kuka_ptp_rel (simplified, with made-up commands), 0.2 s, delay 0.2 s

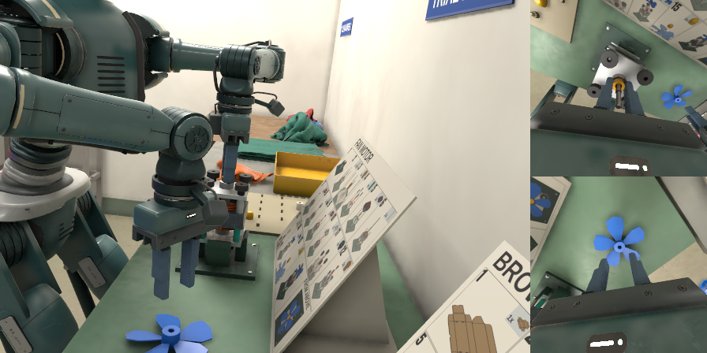R joints 89 76 -103 126 -99 78 -100, 345 -305 96, 1 1 -100, -48 -88 -1, 36. L joints 91 14 -89 109 -88 91 -65, 347 -19 179, -1 0 -100, 33 -94 0, 20. Torso joints 380. Base. Camera 520 -864 421, -12 96 -27, 98 15 11

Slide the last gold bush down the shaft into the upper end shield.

L: PTP_REL {A1 -0.06, A2 0.01, A3 -0.05, A4 0.01, A5 -0.05, A6 -0.04, A7 0.00}
L: GRIP(30.4)
